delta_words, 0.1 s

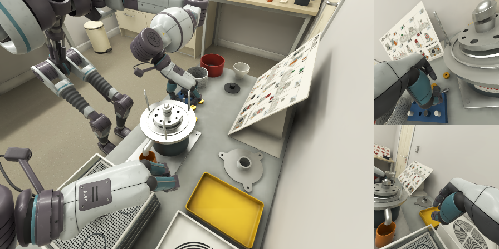R -62 360 135, 36 88 32, 89 -43 16, 15, tips 21 40 153, 30 76 154, 6 75 154. L -5 485 504, 8 100 -3, -97 9 22, 11, tips 24 -36 134, 26 -80 136, 9 -54 93. Base. Camera 540, 0 77 63, 100 -1 0

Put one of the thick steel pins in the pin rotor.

R right 0t500500500i500500500m500500500 L left 10 down 13 near 7 ccw 8 open 1t500500500i500500500m500500500 B500500500
